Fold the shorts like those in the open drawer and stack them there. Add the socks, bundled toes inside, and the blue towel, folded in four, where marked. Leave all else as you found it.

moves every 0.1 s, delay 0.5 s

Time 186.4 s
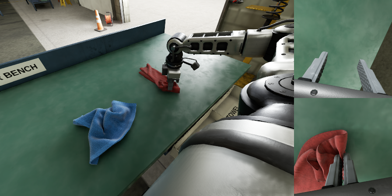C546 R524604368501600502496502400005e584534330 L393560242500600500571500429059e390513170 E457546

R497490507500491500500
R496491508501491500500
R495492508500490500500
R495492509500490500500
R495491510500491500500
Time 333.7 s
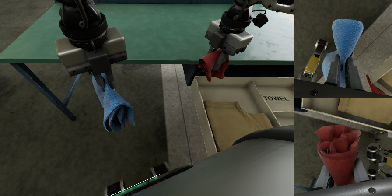C555 R555578341500600500547500412029e612523297 L474564303500600500588500547010e410498271 E480554

B435495583
L500500500 B435495583
B435495582
B436495581
B437496580
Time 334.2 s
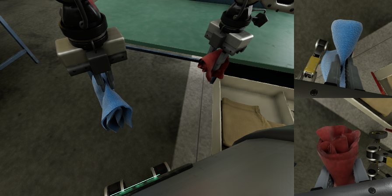C555 R554577341500600500548500412029e612523297 L474564303500600500588500547010e410498271 E480554

B439496578
B441496575
L501500500 B443496572
B446496568
B449497564
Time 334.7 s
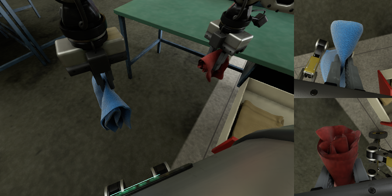C555 R554577341500600500548500412029e612523298 L474564303500600500588500547010e410498271 E480554

B453498560
B456498555
B460498550
R501500500 B465498544
R501500500 B470499538
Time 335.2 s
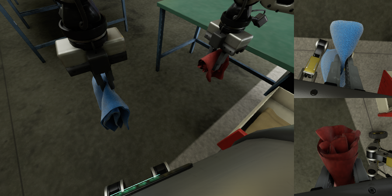C555 R554577341500600500548500412029e612523298 L474564303500600500588500547010e410498271 E480554

B475500532
L501500501 B480500526
B485500519
B490500512
R501500500 B495500506
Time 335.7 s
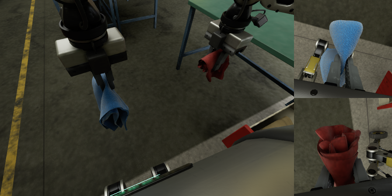C555 R555577341500600500548500412029e612523297 L474564303500600500588500547010e410498268 E480554

hold
B499500500
B497500500
B495500500
B493500500
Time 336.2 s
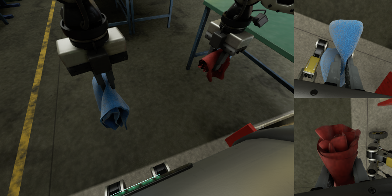C555 R555577341500600500548500412029e612523297 L474564303499600500588500547010e410498271 E480554

B492500500
B491500500
B490500500
B490500500
B490500500
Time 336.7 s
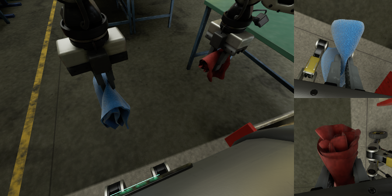C555 R555577341500600500548500412029e612523297 L474564303500600500588500547010e410498271 E480554

B490500500
B491500500
B491500500
B492500500
B493500500
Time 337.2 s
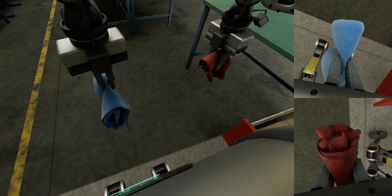C555 R555577341500600500548500412029e612523297 L474564303499600500588500547010e410498271 E480554

B494500500
B496500500
B497500500
hold
hold
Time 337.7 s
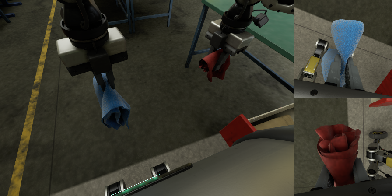C555 R555577341500600500548500412029e612523297 L474564303499600500588500547010e410498271 E480554

B498500500
B496500500
B495500500
B494500500
B492500500
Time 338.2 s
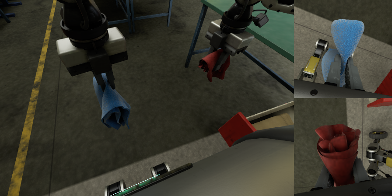C555 R555577341500600500548500412029e612523297 L474564303499600500588500547010e410498271 E480554

B491500500
B491500500
B490500500
B490500500
B490500500
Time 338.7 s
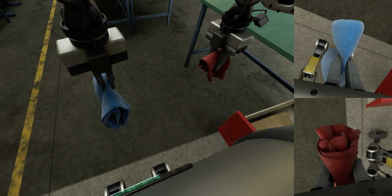C555 R555577341500600500548500412029e612523297 L474565303500600500588500547010e410498271 E480554

B491500500
B491500500
B492500500
B493500500
B494500499
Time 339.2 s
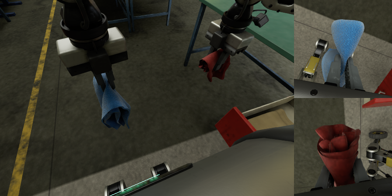C555 R555577341500600500548500412029e612523297 L474564303499600500588500547010e410498271 E480554

B496500499
B498500500
hold
B499500500
B498500500
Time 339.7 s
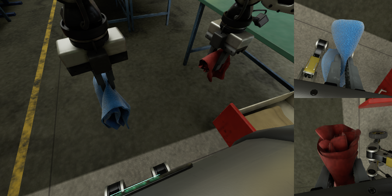C555 R555577341500600500548500412029e612523297 L474564303499600500588500547010e410498271 E480554

B496500500
B494500500
B493500500
B492500500
B491500500
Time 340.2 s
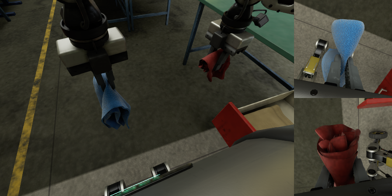C555 R555577341500600500548500412029e612523297 L474565303500600500588500547010e411498271 E480554

B491500500
B491500500
B490500500
B490500500
B490500500
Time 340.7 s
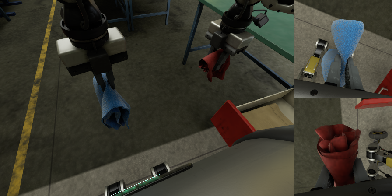C555 R555577341500600500548500412029e613523296 L474565303500600500588500547010e411498271 E480554

B491500500
B492500500
B494500500
B495500500
B496500500
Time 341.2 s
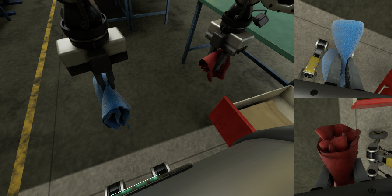C555 R555577341500600500548500412029e612523297 L474564303499600500588500547010e410498271 E480554

B497500500
hold
B499500500
B498500500
B496500500
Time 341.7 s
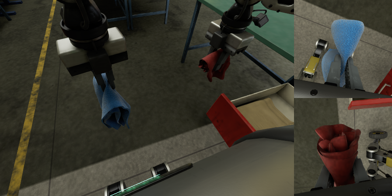C555 R555577341500600500548500412029e612523297 L474564303500600500588500547010e410498271 E480554

B494500500
B493500500
B492500500
B491500500
B491500500
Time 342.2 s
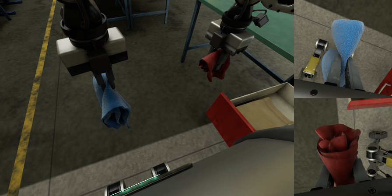C555 R555577341500600500548500412029e612523297 L474565303500600500588500547010e411498271 E480554

B490500500
B490500500
B490500500
B491500500
B492500500
